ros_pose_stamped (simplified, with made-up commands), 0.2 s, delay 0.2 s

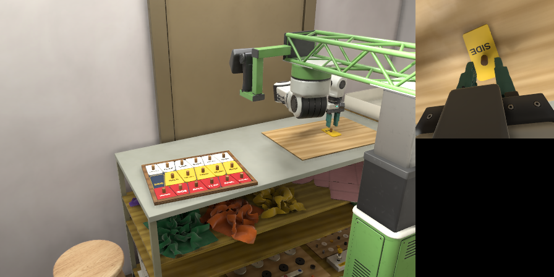R 675 -471 57, 0 0 -100, -18 -98 0, 33. Base. Camera -678 875 762, 84 -38 -39, -42 -91 -3
pose: {position: {x: 0.6755, y: -0.4707, z: 0.0570}, orientation: {x: -0.996, y: 0.090, z: -0.002, w: 0.001}}
gripper: {position: 0.0333}
base: {forward: 0.0000, left: 0.0000, turn_left: 0.000}

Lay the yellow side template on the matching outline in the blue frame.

pose: {position: {x: 0.6764, y: -0.4701, z: 0.0341}, orientation: {x: -0.996, y: 0.090, z: -0.002, w: 0.001}}
base: {forward: -0.0001, left: 0.0002, turn_left: 0.000}
